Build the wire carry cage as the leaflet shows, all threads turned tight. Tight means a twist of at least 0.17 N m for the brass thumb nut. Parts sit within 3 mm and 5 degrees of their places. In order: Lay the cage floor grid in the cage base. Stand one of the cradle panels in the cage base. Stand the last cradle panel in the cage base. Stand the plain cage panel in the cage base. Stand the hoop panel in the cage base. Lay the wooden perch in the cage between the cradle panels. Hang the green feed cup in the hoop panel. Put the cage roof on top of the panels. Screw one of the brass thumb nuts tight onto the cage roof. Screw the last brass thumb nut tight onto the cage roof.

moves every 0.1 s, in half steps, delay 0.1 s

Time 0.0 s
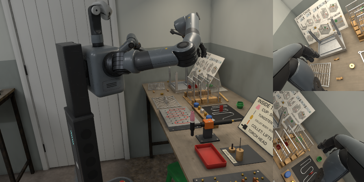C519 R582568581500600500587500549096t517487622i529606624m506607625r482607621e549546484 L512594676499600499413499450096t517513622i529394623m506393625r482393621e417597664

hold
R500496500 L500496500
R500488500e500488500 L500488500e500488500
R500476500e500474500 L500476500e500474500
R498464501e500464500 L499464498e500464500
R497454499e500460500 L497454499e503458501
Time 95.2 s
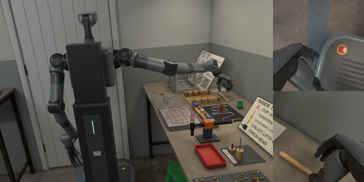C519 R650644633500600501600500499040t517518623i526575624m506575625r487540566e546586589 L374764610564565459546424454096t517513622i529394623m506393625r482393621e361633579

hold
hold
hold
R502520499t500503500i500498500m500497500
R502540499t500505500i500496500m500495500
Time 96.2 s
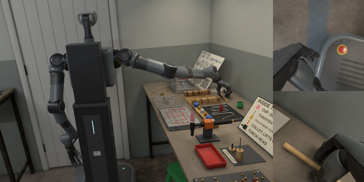C519 R650653633500600501600500499026t517524623i525568624m506566625r487540566e545591592 L374764610565565459546424454096t517513622i529394623m506393625r482393621e361633579

Rt500504500i500496500m500495500
Rt500505500i500496500m500495500
Rt500505500i500496500m500495500
Rt500506500i500496500m500495500
R502506499t500506500i500495500m500494500
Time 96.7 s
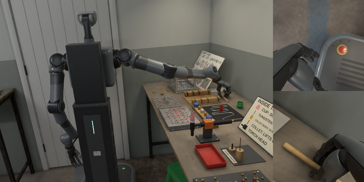C519 R650653633500600501600500499017t517527624i525562625m506559625r487540566e545591592 L374764610565565459546424454096t517513622i529394623m506393625r482393621e361633579

Rt500507500i500495500m500494500
R502506499499502498500t500503499i500495500m500499499
Ri500495500m500500499
R499506498500500500500i500495500
R499506498t501506499i500499499m500498499
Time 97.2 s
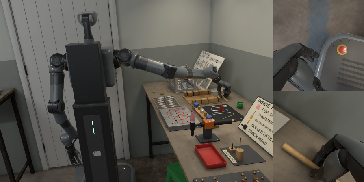C519 R650653633501600501600499499011t516528624i524556625m506556625r487540566e545591592 L374764610565565459546424454096t517513622i529394623m506393625r482393621e361633579

Rt501510498i500498498m500496498r500500499
R502502499t501513497i500496498m500495498r500500497
R502488499t501514497m500495498
R502466499i500494498m500494498r500500497
R502434499t501511497r500500497
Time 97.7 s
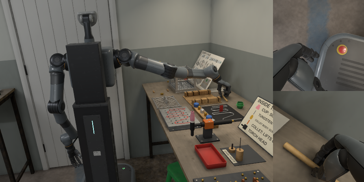C519 R651650633501600501600499499008t516532624i524556625m506556625r487540563e545589591 L374763610564565459546424454096t517513622i529394623m506393625r482393621e361633579

R500408500m500494497r500500497
R498396501r500500497
R498394501e505450482
R497392505r500501497
R491394511
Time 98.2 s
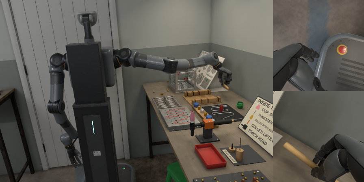C519 R650623634501600501600499499008t516531624i524556624m506555625r487540559e547578586 L374764610564565459546424454096t517513622i529394623m506393625r482393621e361633579

R475402527500502500500
R459414544r500501499
R447436558500504500500
R437458568500506500500
R429480576499506503500e502488506
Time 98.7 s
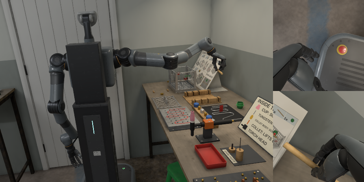C519 R640603644501600501600499497008t516531624i524556624m506555625r487542557e547573585 L374764610565565459546424454096t517513622i529394623m506393625r482393621e361633579

R428494579501504502500
R427502581500504500500
R426504579500506500500
R426502579501506502500e509484529
R426502579501504502500e510474532
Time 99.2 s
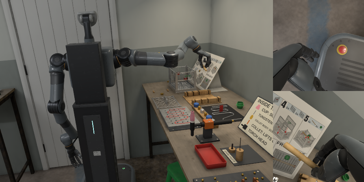C519 R620602666502600501600499492008t516531624i524556624m506555625r487542557e548572588 L374764610564565459546424454096t517513622i529394623m506393625r482393621e361633579

R426502579501504502500
R426502579500504500500
R428502579500504500500
R429504576501504502500
R433506573501504502500e499444559
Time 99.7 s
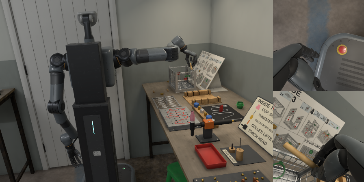C519 R598604689501600501599499487008t516531624i524556624m506555625r487542557e550562602 L374764610565565459546424454096t517513622i529394623m506393625r482393621e361633579

R438508570500504500500
R451514553500504500500
R467518535
R484514517
hold
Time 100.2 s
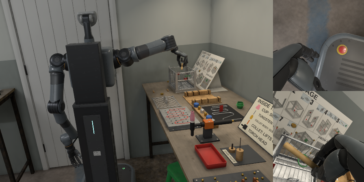C519 R587608702501600501599499484008t516531624i524556624m506555625r487542557e548548614 L374764610565565459546424454096t517513622i529394623m506393625r482393621e361634579

hold
hold
R501512502500494500500
R501528502500490500500
R501538502500492500500
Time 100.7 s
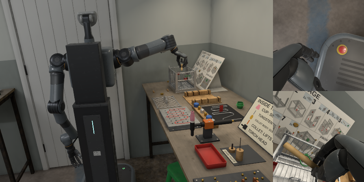C519 R587611702501600501599499488008t516531624i524556624m506555625r487542557e548549614 L374764610565565459546424454096t517513622i529394623m506393625r482393621e361634579

R501538502500494500500
R498532501500488500500
R498524501502478499500
R500522500502470499500
R500524500500468500500
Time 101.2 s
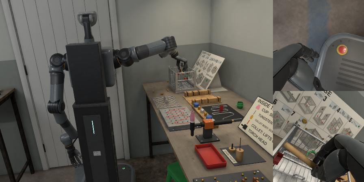C519 R587618702501600501600499501008t516531624i524556624m506555625r487542557e549551612 L374764610565565459546424454096t517513622i529394623m506393625r482393621e361634579

R500522500500474500500
R498518501500482500500
R498520501
R500522500502498499500e499494504
R500522500e498488507
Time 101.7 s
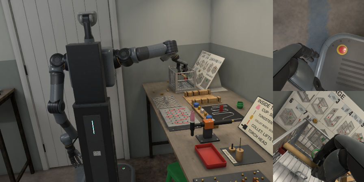C519 R587625702501600501598499519008t516531624i524556624m506555625r487542557e550556608 L374764610565565459546424454096t517513622i529394623m506393625r482393621e361633579

R500520500
R500512500
hold
hold
hold
R500498500t500505499i500497499m500497499
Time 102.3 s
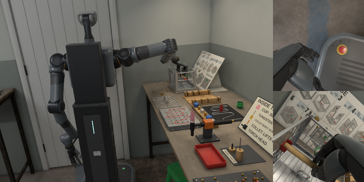C519 R587628702501600502598499519008t516531624i524556624m506555625r487542557e550554609 L374764610565565459546424454096t517513622i529394623m506393625r482393621e361634579

Rt500501500i500500501m500499500
R500496500t500499500i500501500m500501500
R500492500t500499500i500502500m500502500
R500468500t500498499i500502499m500503499
R501440502t500497500i500505500m500505500r500500501
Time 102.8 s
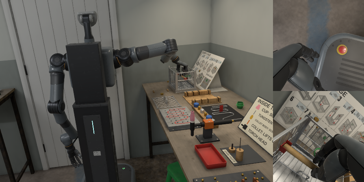C519 R587626702501600502598499518011t516530624i524558625m506557625r487542557e550555608 L374764610565565459546424454096t517513622i529394623m506393625r482393621e361634579

R500414500t500492500i501510500m500511500r500499505
R501400496498500501500t501488500i501515500m500515500r500498506
R511402480t501485500i502517500m500517500r500499506
R525416459498502501500t500484500i502518500m500517500r500500505
R540450433498504501500m500513500e498532459
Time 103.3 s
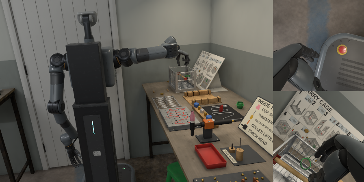C519 R589600698501600501598499518050t517512624i526579625m506579625r487540565e550562602 L374764610565565459546424454096t517513622i529394623m506393625r482393621e361634579

R552480417498506501500t500495500m500507500r500500502
R557502407496506501500
R559512406496506501500
R557516407496506501500e483534445
R555516408498506501500e482526447
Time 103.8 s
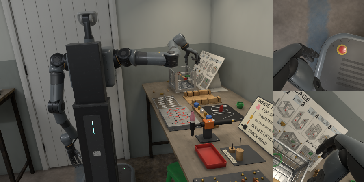C519 R604599674499600499599501513062t517507624i527585625m506586625r487540566e548573587 L374764610565565459546424454096t517513622i529394623m506393625r482393621e361633579

R557514407498506501500e482524455
R557516407496506501500e482540468
R556518409497504503500e484536476
R556518409499504503500
R555516408498506501500
